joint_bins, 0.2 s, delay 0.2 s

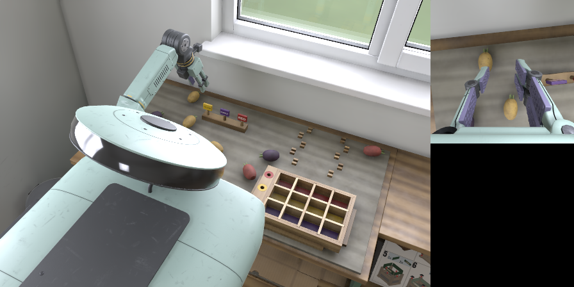R joints -67 97 69 71 89 87 0, 834 303 136, 43 -6 -90, -11 -99 1, 44. Torso joints 562. Base. Camera -219 -288 1014, 64 31 -70, 44 -90 0

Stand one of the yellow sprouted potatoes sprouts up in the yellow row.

127 121 131 125 131 120 134 94 128 128 128 128
